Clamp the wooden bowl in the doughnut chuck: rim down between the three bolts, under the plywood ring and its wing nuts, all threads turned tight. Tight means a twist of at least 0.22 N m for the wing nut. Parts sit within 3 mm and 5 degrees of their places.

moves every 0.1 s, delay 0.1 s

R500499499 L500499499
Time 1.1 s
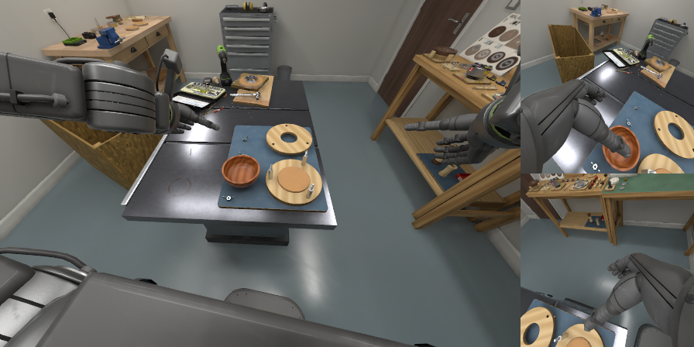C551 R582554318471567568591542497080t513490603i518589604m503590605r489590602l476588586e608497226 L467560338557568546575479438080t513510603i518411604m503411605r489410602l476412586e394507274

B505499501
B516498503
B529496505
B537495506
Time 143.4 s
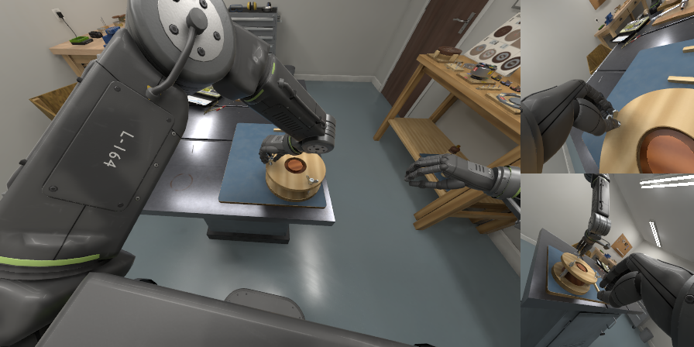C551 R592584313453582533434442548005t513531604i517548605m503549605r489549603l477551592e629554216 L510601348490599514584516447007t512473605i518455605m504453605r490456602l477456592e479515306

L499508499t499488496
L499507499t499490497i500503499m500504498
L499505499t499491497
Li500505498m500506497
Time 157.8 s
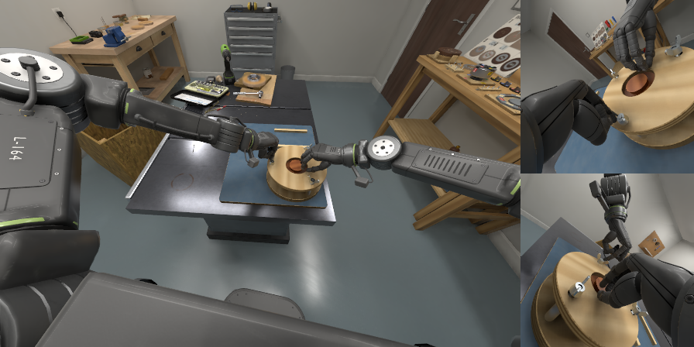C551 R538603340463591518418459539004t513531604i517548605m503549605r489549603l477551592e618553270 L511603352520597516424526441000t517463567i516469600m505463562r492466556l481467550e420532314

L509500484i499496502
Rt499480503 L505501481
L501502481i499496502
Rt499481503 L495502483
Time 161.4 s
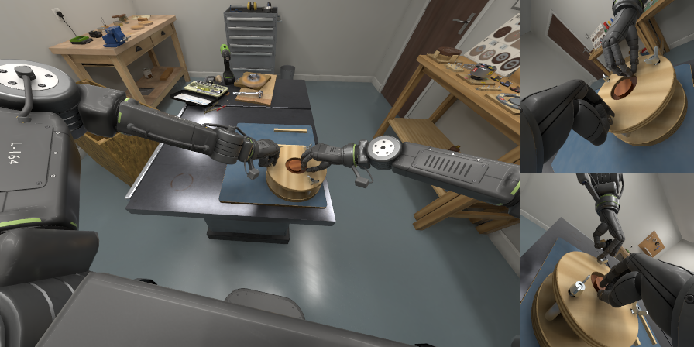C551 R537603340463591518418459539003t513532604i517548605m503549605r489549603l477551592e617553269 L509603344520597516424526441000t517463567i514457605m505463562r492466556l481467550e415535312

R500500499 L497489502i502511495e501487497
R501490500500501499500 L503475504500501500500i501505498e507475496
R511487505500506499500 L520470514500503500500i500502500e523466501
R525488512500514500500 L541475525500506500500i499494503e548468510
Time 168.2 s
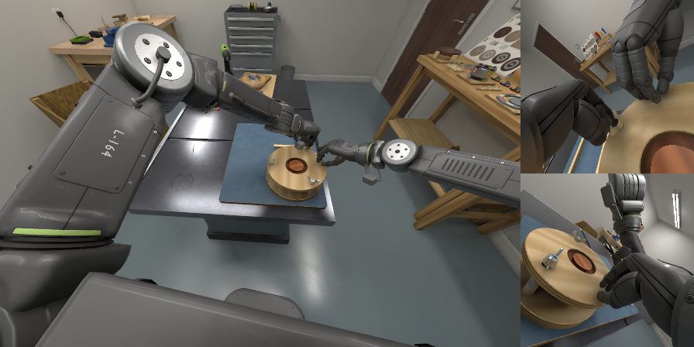C551 R551603347469591527431459560005t513531604i517548605m503549605r489549603l477551592e620549265 L545603365522597513417526451000t517463568i515462604m505463562r492466556l481467550e459528318

L495500483i499497501e474517507
Rt498484503 L489500486i499497501e475513505
L485499490i499496501e478508503
L483500495i499499500e481503501
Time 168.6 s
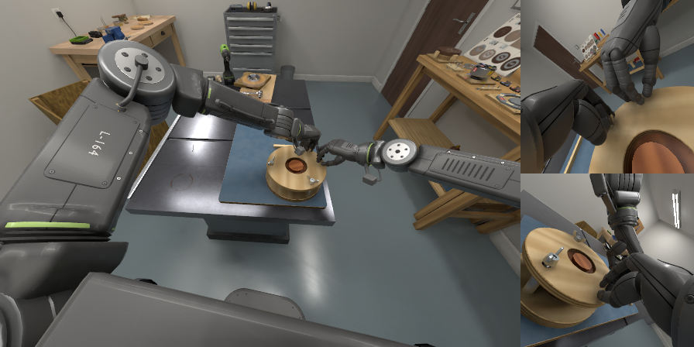C551 R551603347469591527431459559004t513532604i517548605m503549605r489549603l477551592e620549265 L543603360522597513416526451000t517463567i514456606m505463562r492466556l481467550e451532320

L483500500e486500500
L484500505i500502499e492496499
Rt498483503 L486500508i500503499e497493498
L490500507i500503499e501495499
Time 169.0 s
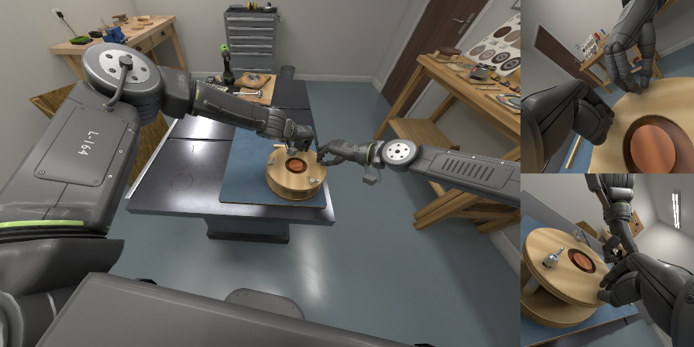C551 R551603347469591527431459559004t513532604i517548605m503549605r489549603l477551592e620549265 L538603361522597513416526451000t517463567i514458605m505463562r492466556l481467550e447532320

L494500505e501497499
Le501499500
Rt499483502
hold
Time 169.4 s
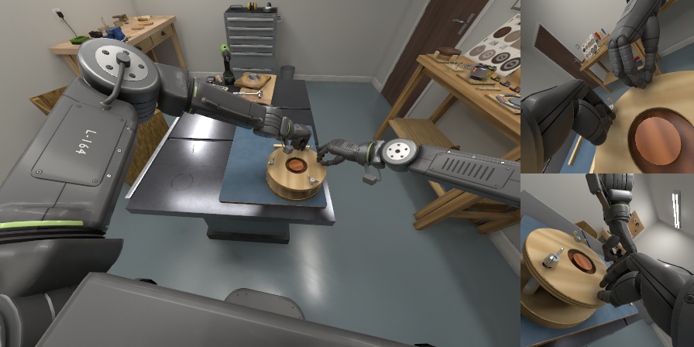C551 R551603347469591527431459559004t512532604i517548605m503549605r489549603l477551592e620549265 L537603362522597513416526451000t517463567i515461604m505463562r492466556l481467550e447531320

hold
Rt499483503 L499500506
L498500511
L501501514
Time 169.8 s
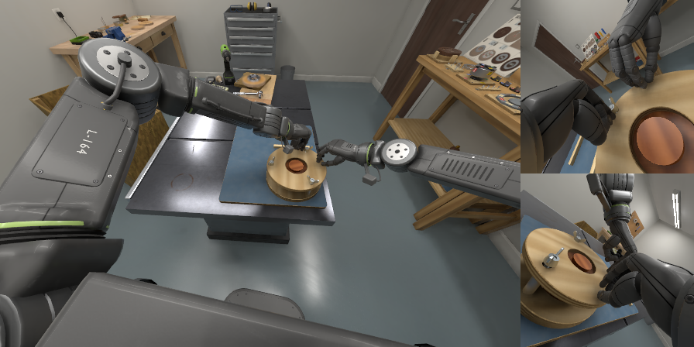C551 R551603348469591527431459559004t512531604i517548605m503549605r489549603l477551592e620549265 L537603363522597513416526451000t517463567i515462604m505463562r492466556l481467550e448530320

Rt499483502 L504500515
L509500513
L513499510
L515499505i499495502
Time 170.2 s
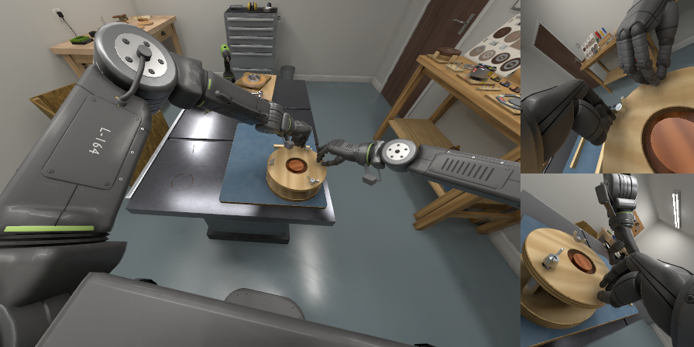C551 R551603347469591527431459559005t512531604i517548605m503549605r489549603l477551592e620549265 L539603368522597513416526451000t517463567i515463603m505463562r492466556l481467550e458526318

L516499501i498494502
L515500495i499495502
L514501490i499494502
L510502485
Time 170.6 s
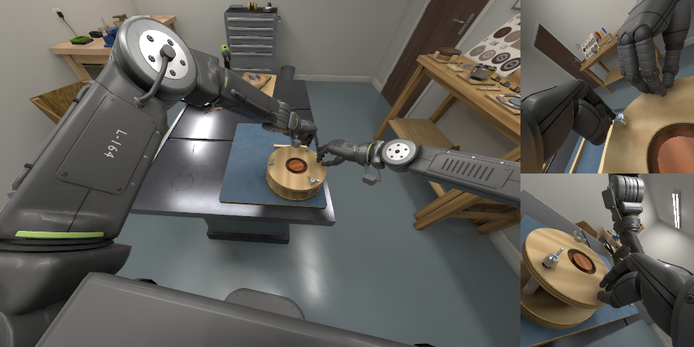C551 R551603347469591527431459559005t513531604i517548605m503549605r489549603l477551592e620549265 L544603367522597513417526451000t517463567i514459605m505463562r492466556l481467550e462526317

L505501483e476523510
Rt499484503 L499500483e474520508
L494499485e477516506
L490499487i500501500
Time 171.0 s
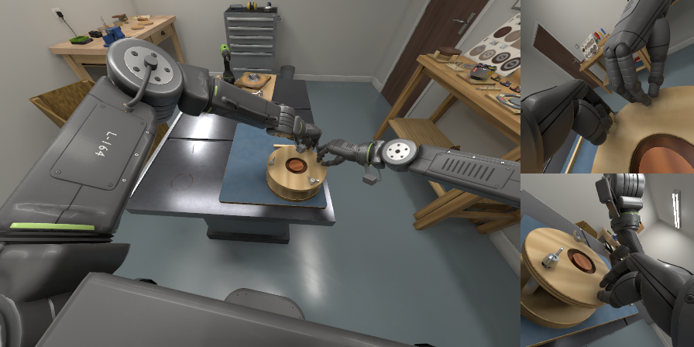C551 R551603347469591527431459560004t513531604i517548605m503549605r489549603l477551592e620549265 L545603362522597513416526451000t517463567i514454606m505463562r492466556l481467550e454532320

L486499490i500504499
L484500494i500505498
L483500499i501507498
L483500505i501507498
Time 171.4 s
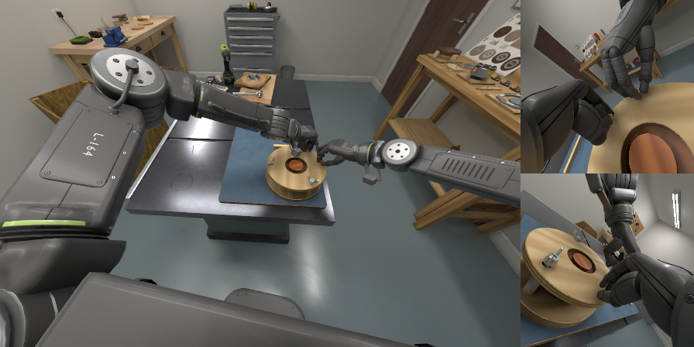C551 R551603347469591527431459559004t513532604i517548605m503549605r489549603l477551592e620549265 L540603360522597513417526451000t517463567i513454606m505463562r492466556l481467550e447534321

L485500509i501509497
L488501513i501507498
Rt498482502 L493501516e511488497
L498501517i500503499e519488497
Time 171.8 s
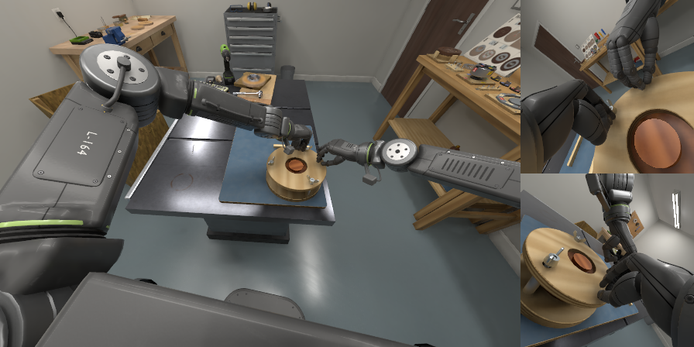C551 R551603347469591527431459559004t513531604i517548605m503549605r489549603l477551592e620549265 L537603363522597513416526451000t517463567i515462604m505463562r492466556l481467550e447532320

L504499517i499500500e524489497
Rt499483503 L509499514i500499500e522495498
L513498510e517503500
L515500505
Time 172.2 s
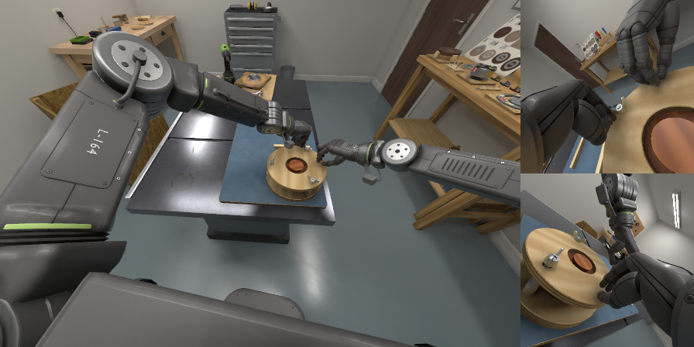C551 R551603347469591527431459559005t512531604i517548605m503549605r489549603l477551592e620549265 L539603368522597513416526451000t517463567i516466602m505463562r492466556l481467550e454530320

L516500500i498493503
Rt500484503 L515501494e511505501
L513501490i498492503e507502500
L510501485
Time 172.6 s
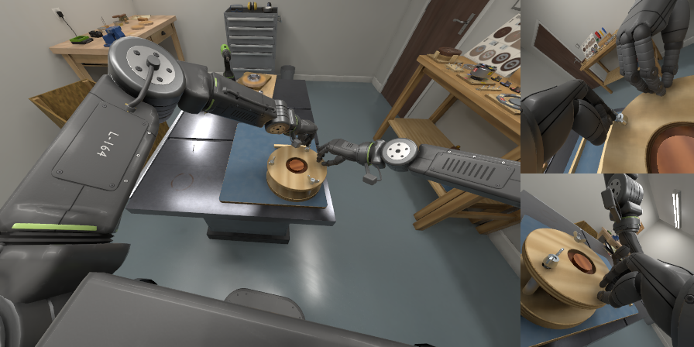C551 R551603347469591527431459559005t512531604i517548605m503549605r489549603l477551592e620549265 L544603367522597513416526451000t517463567i515462604m505463562r492466556l481467550e457531320

L506501483i499495501
L500501483i499496501
L494500484i499496501
L489499487
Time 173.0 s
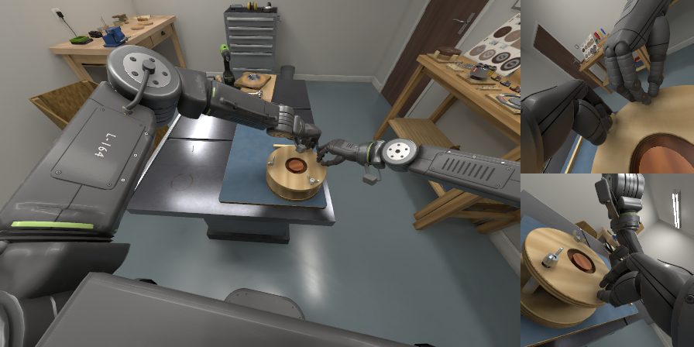C551 R551603347469591527431459559004t513532604i517548605m503549605r489549603l477551592e620549265 L545603362522597513416526451000t517463567i514457605m505463562r492466556l481467550e453534321

L486499490
L484500495i500501500
Rt498483502 L484500498
L487500500
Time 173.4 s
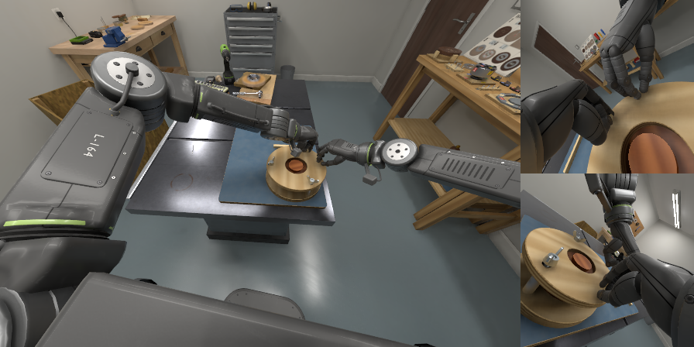C551 R551603347469591527431459559004t513532604i517548605m503549605r489549603l477551592e620549265 L540603360522597513416526451000t517463567i513453606m505463562r492466556l481467550e447535321

L491498501i501506498
L494486499i501507498
L494474492500501500500i501507498
L490471471500504500500i500505498
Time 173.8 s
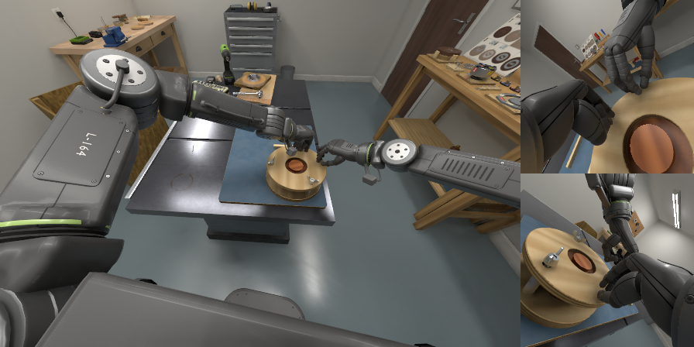C551 R551603347469591527431459559004t513531604i517548605m503549605r489549603l477551592e620549265 L538600359522597513416526452000t517463567i514459605m505463562r492466556l481467550e445532320

L485478448500507500500e470485492
L486490431500509500500i500499500
L490500426500511500500
L496505434499510500500
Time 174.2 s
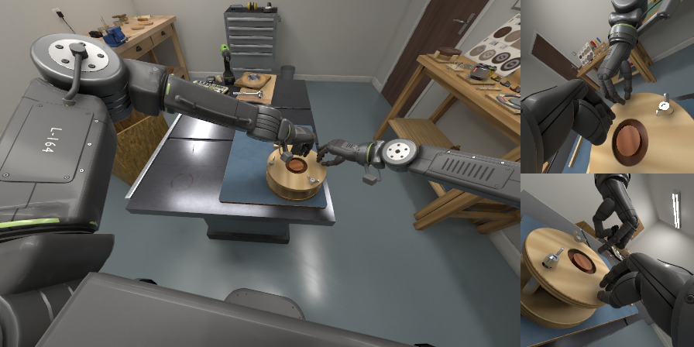C551 R551603347469591527431459559005t512531604i517548605m503549605r489549603l477551592e620549265 L534594340523597512412526459000t517463567i515460604m505463562r492466556l481467550e435530318

L500507448499508500500
L502506468
L501504484
hold
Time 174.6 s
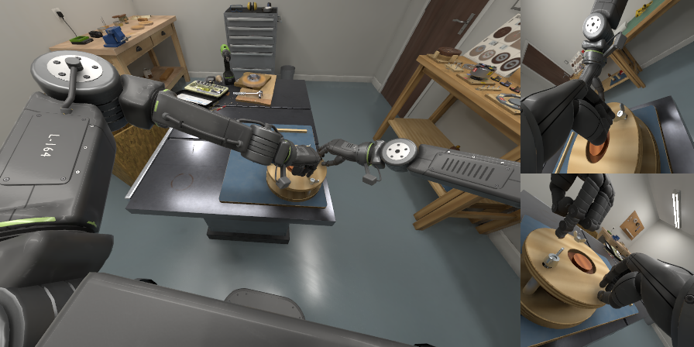C551 R551603347469591527431459559005t512531604i517548605m503549605r489549603l477551592e620549265 L535596327524597510410526465000t517463567i515460604m505463562r492466556l481467550e432534319

Rt500484503
hold
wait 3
L501499500
hold
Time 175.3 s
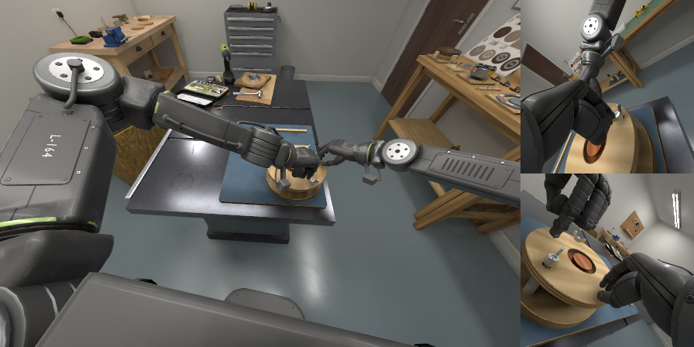C551 R551603347469591527431459559004t513531604i517548605m503549605r489549603l477551592e620549265 L535597326524597509410526465000t517463567i515460604m505463562r492466556l481467550e432534319

hold
hold
hold
L499506499
L500512499
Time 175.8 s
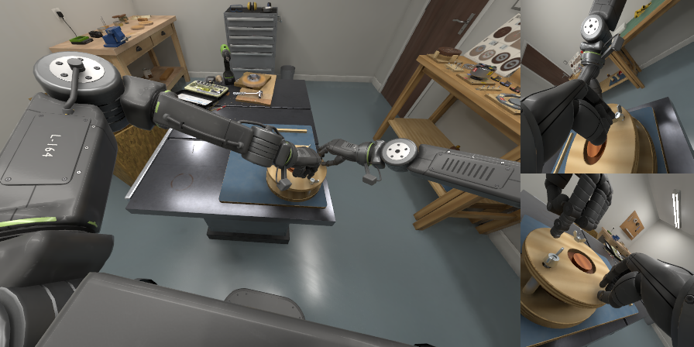C551 R551603347469591527431459559004t513531604i517548605m503549605r489549603l477551592e620549265 L535597326524597509410526465000t517463567i515460604m505463562r492466556l481467550e433535319

L500516499
Rt500484503 L500516500
L498511504
L497506510e501498500
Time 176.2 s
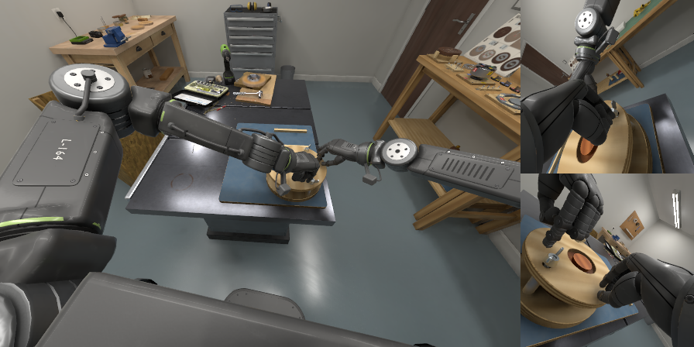C551 R551603347469591527431459559004t513531604i517548605m503549605r489549603l477551592e620549265 L535602326524597509410526465000t517463567i515460604m505463562r492466556l481467550e433539320

L498502514e503492499
L502500515e506492500
L506500513e509495501
L510500512i499496502e513497502
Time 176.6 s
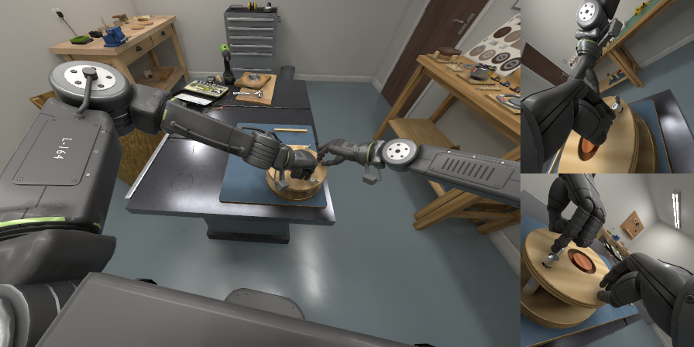C551 R551603348469591527431459559004t513531604i517548605m503549605r489549603l477551592e620549265 L535602331524597509410526465000t517463567i515462603m505463562r492466556l481467550e434537320

L513500509i499496502e515497502
Rt500485503 L515500504i499497501e516501503
L516500499
L515500494
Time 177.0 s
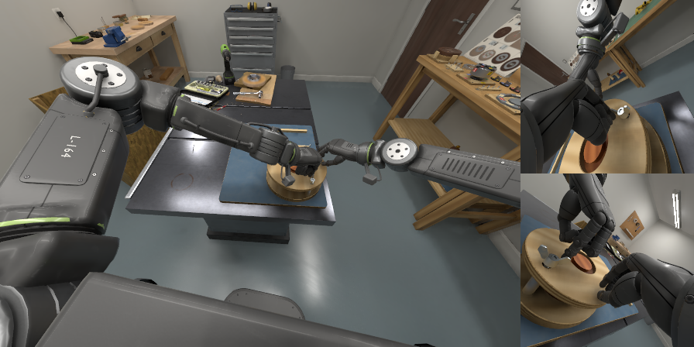C551 R551603348469591527431459559004t513531605i517548605m503549605r489549603l477551592e620549265 L540602333524597509410526465000t517463567i515463603m505463562r492466556l481467550e439537321

L512500490i499495502
L509500486
L504501483
L499500483
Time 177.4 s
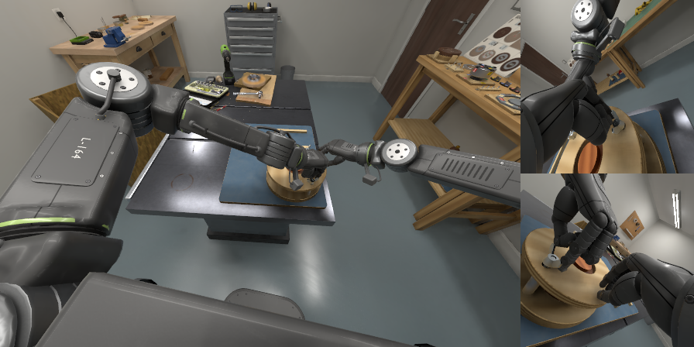C551 R551603347469591527431459559004t513532605i517548605m503549605r489549603l477551592e620549265 L543603329524597509410526465000t517463567i514458605m505463562r492466556l481467550e441539321

Rt499484502 L494500484
L490500486i500502499
L486500490
L484500495i500502499
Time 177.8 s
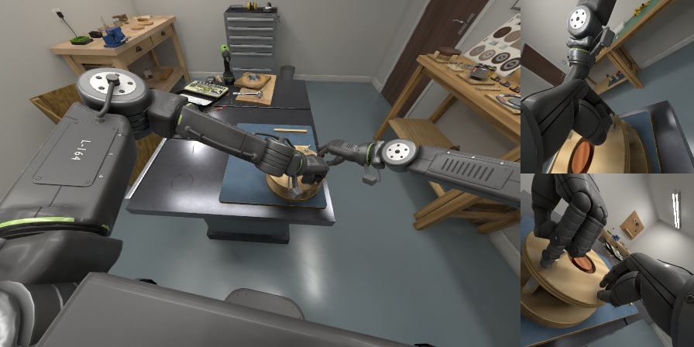C551 R551604347469591527431459559004t513532604i517548605m503549605r489549603l477551592e620549265 L541603325524597509410526465000t517463567i514456606m505463562r492466556l481467550e439540321

L483500500i500503499
Rt498483502 L484500505i501505499
L486500510i501506498
L489500514
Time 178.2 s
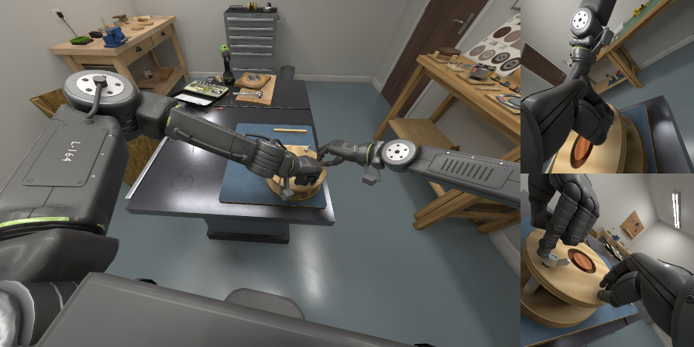C551 R551604347469591527431459559004t513532604i517548605m503549605r489549603l477551592e620549265 L536603325524597509410526465000t517463567i514454606m505463562r492466556l481467550e434541321

L494500517i501506498
L498500518i501505498
L504500517i500504499
L509500514i500502499e513492501
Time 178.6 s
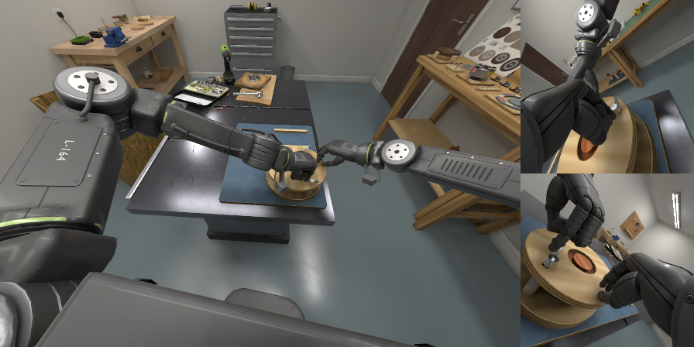C551 R551604348469591527431459559005t512531604i517548605m503549605r489549603l477551592e620549265 L535603331524597509410526465000t517463567i515464603m505463562r492466556l481467550e434539320

L513500509i500502499e517494502
Rt500484503 L515500505
L515500500i499497501
L515501495i499496502
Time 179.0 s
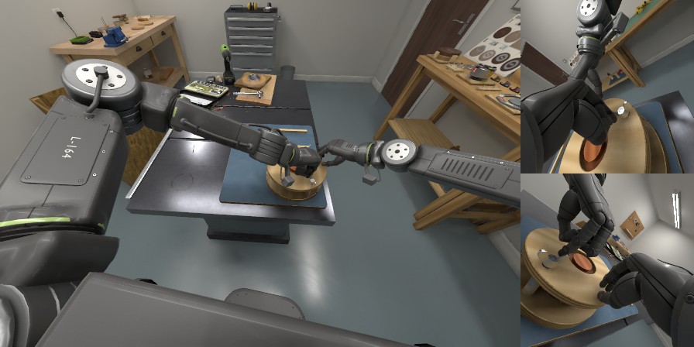C551 R551603348469591527431459559005t512530604i517548605m503549605r489549603l477551592e620549265 L539603333524597509410526465000t517463567i516469600m505463562r492466556l481467550e437537320

Rt500485503 L513501490
L511500487i499496502
L506500484i499495502
L502501482
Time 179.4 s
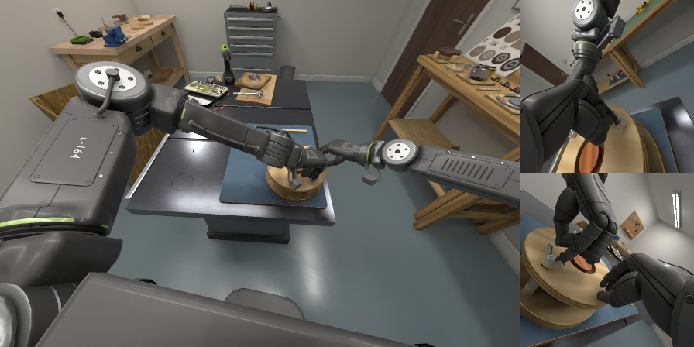C551 R551603347469591527431459560005t513530604i517548605m503549605r489549603l477551592e620549265 L543602330524597509410526465000t517463567i516467601m505463562r492466556l481467550e441539321

Rt500486502 L497502482500501500500
L494502482
L490503485i500499501
Rt498487502 L487503488
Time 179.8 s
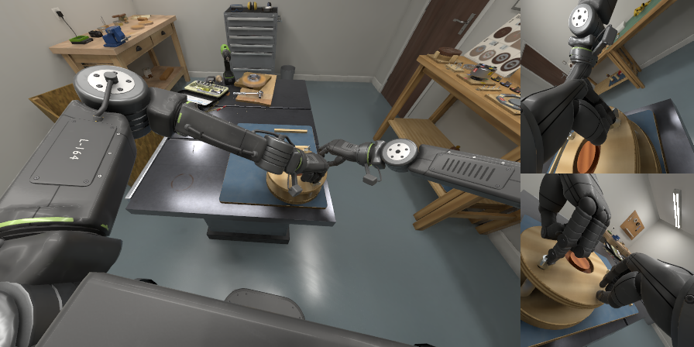C551 R551603347469591526431459560005t515530604i517548605m503549605r489549603l477551592e620549264 L541602326524597510410526466000t517463567i514457605m505463562r492466556l481467550e439540321

Rt497487503 L486503493
Rt496487503 L486503499i501508497
Rt495486503 L486503504
L486502510i502516495
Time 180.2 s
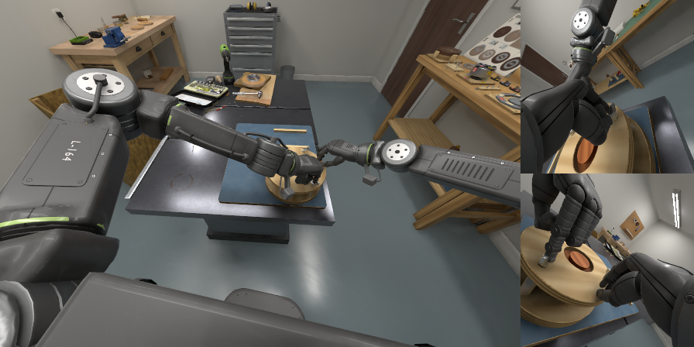C551 R551604347469591527431459559002t515533604i517548605m503549605r489549603l477551592e619549265 L536602326525596510410526466000t517463567i512446608m505463562r492466556l481467550e434540321

Rt494484502 L489502515i503520494
Rt494483502 L493503517i504523493
Rt494483502 L496502512i504521493
Rt494484502 Li503513495
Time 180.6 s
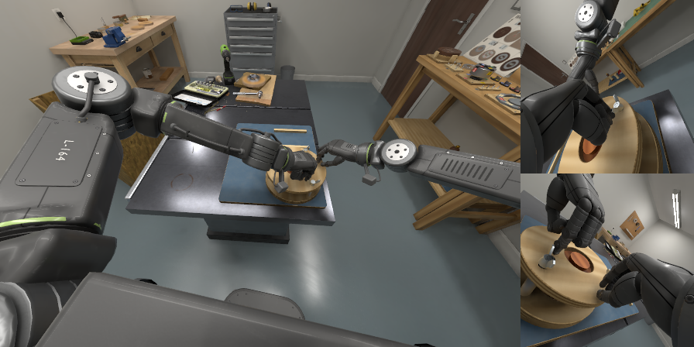C551 R551603347469591527431459560005t514531604i517548605m503549605r489549603l477551592e620549265 L535603330524597509410526466000t517463567i516465602m505463562r492466556l481467550e433539320

Rt494485502 Li500502500
Li499495502
Li499497501
Li500499501
Rt494486503 L502500502i500498501
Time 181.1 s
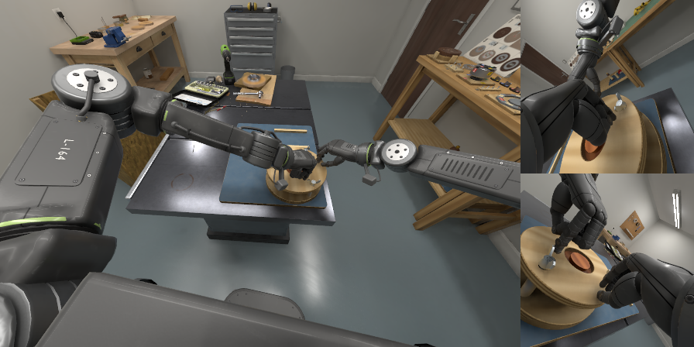C551 R551604347469591527431459560005t513531604i517548605m503549605r489549603l477551592e620549265 L535603331524597509410526466000t517464568i515464603m505463562r492466556l481467550e433539320

L506501506
L510501508i499497501
L513501507e516496502
L515500504
